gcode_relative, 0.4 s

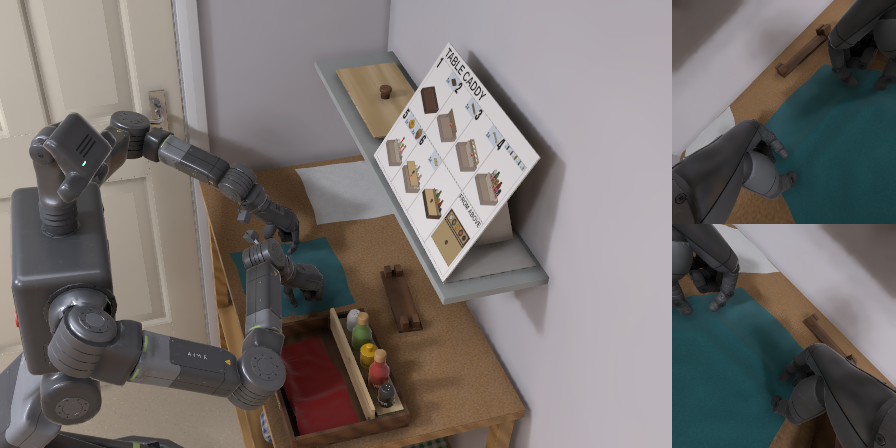R 498 90 14, -1 4 -100, 97 25 0, 12, tips 15 28 124, 15 65 125, 7 44 75, -10 40 66, -21 39 60. L 495 271 15, -2 -4 -100, -97 23 1, 11, tips 15 -28 125, 15 -65 125, 7 -43 74, -10 -40 66, -21 -40 59. Base. Camera 142 -1325 1468, 22 73 -64, 96 -28 2

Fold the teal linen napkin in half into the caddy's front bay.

T1 G91 G1 X0.0 Y0.0 Z0.0 A0.0 B0.0 C0.0 S0.6
T1 M100 (thumb) 0.8 14.3 -3.8
T1 M100 (index) 2.4 -14.2 -3.1
T1 M100 (middle) 0.2 0.2 -3.9
T1 M100 (ring) 0.0 0.0 -3.1
T1 M100 (little) 0.8 0.5 -2.8
T2 G91 G1 X-0.3 Y0.0 Z0.2 A0.0 B0.0 C0.0 S11.3
